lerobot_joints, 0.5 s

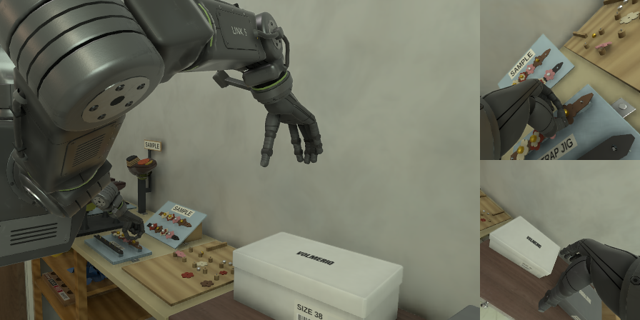R joints 36 121 -11 124 112 -64 26, 372 -372 419, 0 0 -100, 100 0 0, 81, tips 13 -10 103, 18 89 104, 3 90 105, -11 90 102, -24 88 86. L joints 87 78 -121 107 40 -31 60, 476 385 41, 0 0 -100, -100 1 0, 0, tips 15 -33 91, 16 -44 92, 5 -36 62, -9 -34 56, -18 -33 50. Torso joints 758. Base. Camera -104 -767 494, 68 72 -13, 73 -68 2
{"right_j1.pos": 36.5, "right_j2.pos": 121.1, "right_j3.pos": -11.4, "right_j4.pos": 123.7, "right_j5.pos": 111.5, "right_j6.pos": -64.2, "right_j7.pos": 25.7, "right_grip.pos": 100, "right_thumb_x.pos": 12.5, "right_thumb_y.pos": -10.4, "right_thumb_z.pos": 103.3, "right_index_x.pos": 17.7, "right_index_y.pos": 89.0, "right_index_z.pos": 104.3, "right_middle_x.pos": 3.3, "right_middle_y.pos": 89.6, "right_middle_z.pos": 105.3, "right_ring_x.pos": -10.5, "right_ring_y.pos": 89.9, "right_ring_z.pos": 102.2, "right_little_x.pos": -23.7, "right_little_y.pos": 87.8, "right_little_z.pos": 85.8, "left_j1.pos": 86.9, "left_j2.pos": 78.0, "left_j3.pos": -120.9, "left_j4.pos": 106.9, "left_j5.pos": 40.0, "left_j6.pos": -30.9, "left_j7.pos": 60.2, "left_grip.pos": 0, "left_thumb_x.pos": 14.6, "left_thumb_y.pos": -33.5, "left_thumb_z.pos": 90.7, "left_index_x.pos": 15.9, "left_index_y.pos": -43.6, "left_index_z.pos": 91.7, "left_middle_x.pos": 5.5, "left_middle_y.pos": -36.5, "left_middle_z.pos": 62.3, "left_ring_x.pos": -8.6, "left_ring_y.pos": -34.0, "left_ring_z.pos": 55.7, "left_little_x.pos": -17.9, "left_little_y.pos": -33.1, "left_little_z.pos": 49.8, "t1.pos": 757.6, "forward.pos": 0.0, "left.pos": 0.0, "turn_left.pos": 0.0}

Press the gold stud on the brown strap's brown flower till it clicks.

{"right_j1.pos": 35.2, "right_j2.pos": 121.0, "right_j3.pos": -10.5, "right_j4.pos": 123.6, "right_j5.pos": 111.3, "right_j6.pos": -64.0, "right_j7.pos": 26.2, "right_grip.pos": 100, "right_thumb_x.pos": 12.5, "right_thumb_y.pos": -10.3, "right_thumb_z.pos": 103.3, "right_index_x.pos": 17.8, "right_index_y.pos": 89.0, "right_index_z.pos": 104.3, "right_middle_x.pos": 3.3, "right_middle_y.pos": 89.6, "right_middle_z.pos": 105.3, "right_ring_x.pos": -10.6, "right_ring_y.pos": 89.9, "right_ring_z.pos": 102.2, "right_little_x.pos": -23.7, "right_little_y.pos": 87.8, "right_little_z.pos": 85.8, "left_j1.pos": 83.9, "left_j2.pos": 75.7, "left_j3.pos": -122.0, "left_j4.pos": 103.7, "left_j5.pos": 35.1, "left_j6.pos": -27.8, "left_j7.pos": 65.4, "left_grip.pos": 1, "left_thumb_x.pos": 17.7, "left_thumb_y.pos": -50.4, "left_thumb_z.pos": 79.5, "left_index_x.pos": 19.7, "left_index_y.pos": -27.0, "left_index_z.pos": 80.1, "left_middle_x.pos": 5.5, "left_middle_y.pos": -36.5, "left_middle_z.pos": 58.5, "left_ring_x.pos": -8.6, "left_ring_y.pos": -34.0, "left_ring_z.pos": 52.4, "left_little_x.pos": -17.5, "left_little_y.pos": -33.1, "left_little_z.pos": 47.3, "t1.pos": 758.0, "forward.pos": -0.1, "left.pos": 0.2, "turn_left.pos": 0.0}
